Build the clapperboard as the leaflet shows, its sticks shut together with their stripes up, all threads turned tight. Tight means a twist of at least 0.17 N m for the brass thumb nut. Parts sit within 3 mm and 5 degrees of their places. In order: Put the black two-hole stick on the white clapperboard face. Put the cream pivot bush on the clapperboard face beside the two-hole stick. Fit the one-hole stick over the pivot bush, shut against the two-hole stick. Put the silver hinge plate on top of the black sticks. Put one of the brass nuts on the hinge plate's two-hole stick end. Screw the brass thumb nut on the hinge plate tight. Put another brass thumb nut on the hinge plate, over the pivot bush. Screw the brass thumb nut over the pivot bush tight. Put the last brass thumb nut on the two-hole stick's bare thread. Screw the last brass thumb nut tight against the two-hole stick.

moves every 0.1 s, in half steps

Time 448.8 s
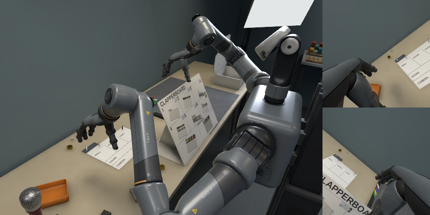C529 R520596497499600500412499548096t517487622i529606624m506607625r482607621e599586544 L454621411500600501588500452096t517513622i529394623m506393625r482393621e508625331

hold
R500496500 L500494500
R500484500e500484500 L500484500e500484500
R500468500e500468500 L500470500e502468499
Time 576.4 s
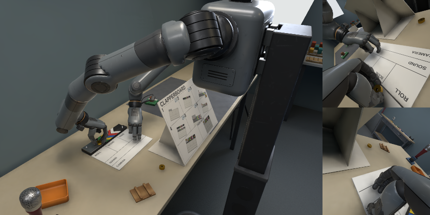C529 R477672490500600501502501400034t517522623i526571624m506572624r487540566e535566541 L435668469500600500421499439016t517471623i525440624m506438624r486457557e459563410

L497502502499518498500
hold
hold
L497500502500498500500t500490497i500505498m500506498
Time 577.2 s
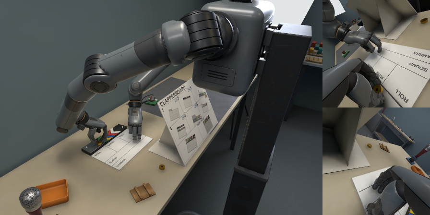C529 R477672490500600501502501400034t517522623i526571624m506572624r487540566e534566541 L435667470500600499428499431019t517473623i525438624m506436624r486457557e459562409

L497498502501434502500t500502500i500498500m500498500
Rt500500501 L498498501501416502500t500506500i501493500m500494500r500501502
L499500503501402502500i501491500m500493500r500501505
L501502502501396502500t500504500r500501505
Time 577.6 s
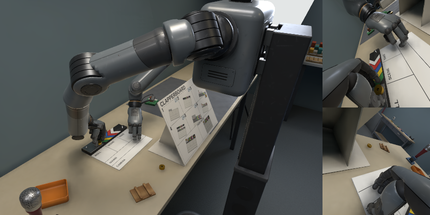C529 R477672490500600501502501400033t517522624i526571624m506571624r487540566e534566541 L435667470500600499485499401031t517478623i526430624m506430624r487458560e456557393

L500502500501396502500i500496500r500501505
Rm500501500 L498504501500396500500r500501505
L498504501500394500500r500501504
L498504501499396503500r500501503
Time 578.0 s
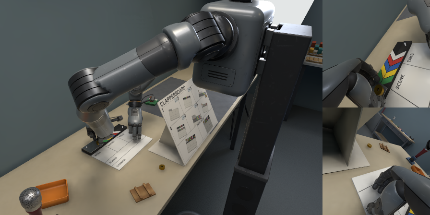C529 R477672490500600501502501400033t517522624i526571624m506572624r487540566e534566541 L434667470501600500559499419034t517479623i526428624m506429624r487459565e460562381

L498504501499396503500e533560500
L499504503499394503500
L498504504499394503500r500500501e529560543
L499506503498394501500
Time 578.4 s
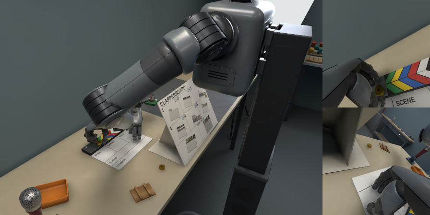C529 R477672490500600501502501400033t517522624i526571624m506572624r487540566e534566541 L434666470500600500599500485034t517479623i526428624m506429624r487460567e467574384

Rt499499499 L499506503498400501500e532552570
L502506503498418501500
L500506504498444501500
L501506502497470499500
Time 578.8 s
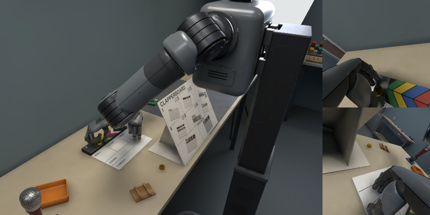C529 R477672490500600500502500400033t517522623i526571624m506572624r487540566e535566541 L434667470500600500593500537034t517479623i526428624m506429624r487460567e472583396

Ri500501501
Rt500499501
Rm500500501
Ri500502501 Lt500498500i500502500m500502500
Lt500496500i500504500m500504500
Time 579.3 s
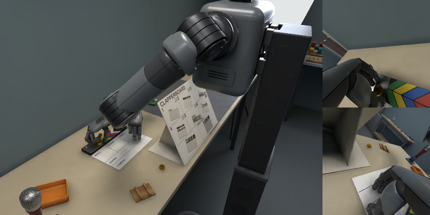C529 R477672490500600500502500400033t517521623i526570625m506572625r487540566e535567541 L434667470500600499592500539034t517479623i526428624m506429624r487460567e473584397

L499504503
Ri500503500 Lt500496500i500504500m500504500
Lt500497500i500504500m500504500
Ri500504500 Lt500497500i500504500m500504500
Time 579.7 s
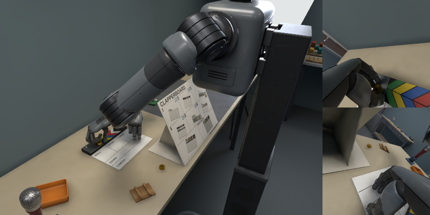C529 R477672490500600500502500400034t517521623i526572625m506572625r487540566e535567541 L434668470500600499592500539024t517474623i525433624m506434624r487460567e473584398

Rt500500501 Lt500497500i500504500m500504500
Rm500500499 Lt500497500i500504500m500504500
Lt500502500i500504500m500504500
Ri500499500 Li500504500m500499500
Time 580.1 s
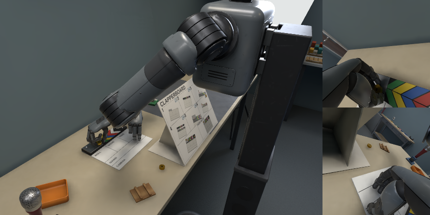C529 R477672490500600501502501400035t517522624i526574625m506572624r487540566e535566541 L434667470500600499592500539019t517473623i525437624m506437625r487460567e473584398

Ri500498500 Li500502500
Rm500500501 Lt500493499m500503499r500500499
Ri500498500 Lt501487498i500504499m500506498r500500497
Lt501487497i500504498m500507498
Rt499499500i500498500 Lt501490498i500505498r500500497
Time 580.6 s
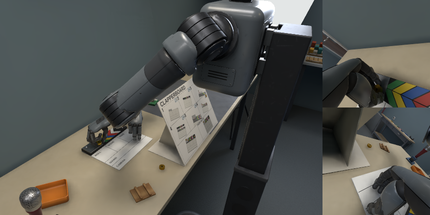C529 R477672490500600501502501400034t517522624i526573625m506572625r487540566e534566541 L434667470500600499592500539017t517471623i525438625m506438624r487460565e473584398

Lt501490498i500506498m500507498r500500497
L500502500r500500497
Lm500506498r500500497
Rt499500500 L500502500500502500500
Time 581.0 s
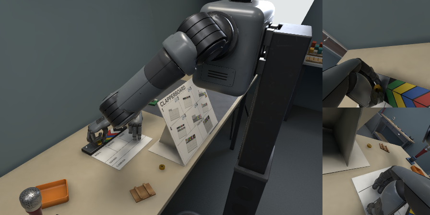C529 R477672490500600500502500400034t517521624i526572625m506572625r487540566e534566541 L434667470500600499592500539016t517471623i525439624m506438625r487460561e473584398

L500502500500514500500t500488497m500507497r500500497
Ri500498499 L500504500500530500500t500487496i499507498m500508497
L500504500500548500500t500485496i499508498r500499498e479478463
Rt499500499 L500504500501566497500r500499498
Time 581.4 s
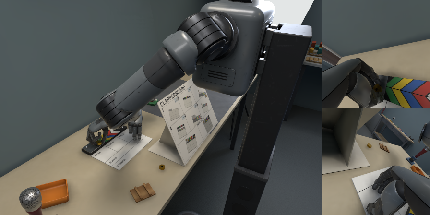C529 R477672490500600500502500400033t517522624i526571624m506572625r487540566e535566541 L434668470499600499598501519016t517471623i525439624m506438625r487459558e471581393

Ri500501500 L499504498501584497500
L499504498501598497500r500499499e471448443
L499504498500604500500
L499504498502606499500e473444468
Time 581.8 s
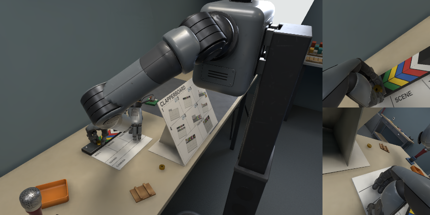C529 R477672490500600500502500400034t517521623i526571624m506572624r487540566e535567541 L435668470499600499588500452016t517471623i525440624m506438625r487458557e465572382

Rt500501501i500501501 L499504498501606497500
L498504497501606497500
L498504497501606497500
Ri500502501 L496504498501606497500
